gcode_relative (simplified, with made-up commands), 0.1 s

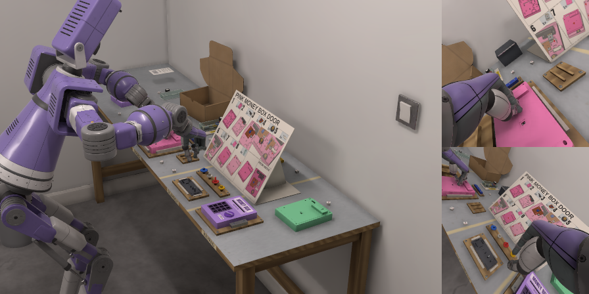R 404 -342 172, 0 0 -100, 91 42 0, 5, tips 15 32 125, 15 61 125, 6 43 74, -10 40 66. L 478 101 49, 2 -1 -100, -100 7 -3, 0, tips 12 -50 121, 20 -46 124, 2 -49 123, -12 -51 121. Base. Camera -345 -2072 1122, 40 81 -44, 90 -45 0

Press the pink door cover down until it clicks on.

T1 G91 G1 X0.0 Y0.0 Z0.0 A0.0 B0.0 C0.0 S5.2
T2 G91 G1 X-0.1 Y0.0 Z5.3 A0.2 B0.1 C-0.1 S0.0
T2 M100 (thumb) -2.2 7.8 5.0
T2 M100 (index) 0.7 -6.1 2.8
T2 M100 (middle) -0.3 -3.7 1.2
T2 M100 (ring) 0.0 -1.4 0.5
